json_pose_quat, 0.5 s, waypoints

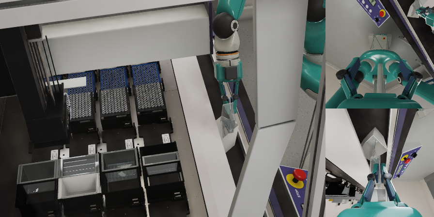R 533 -214 15, 33 28 -90, -70 72 -3, 4. L 371 19 311, 0 0 -100, 0 -100 0, 96. Camera 1524 421 1014, -57 -51 -64, -61 79 -8
{"right": {"position": [0.533, -0.214, 0.015], "rotation": [0.210, -0.370, 0.903, 0.068], "gripper": 0.004}, "left": {"position": [0.371, 0.019, 0.311], "rotation": [0.001, 1.000, 0.000, 0.000], "gripper": 0.096}}

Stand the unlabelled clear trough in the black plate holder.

{"right": {"position": [0.524, -0.225, 0.008], "rotation": [0.326, -0.350, 0.867, 0.137], "gripper": 0.000}}
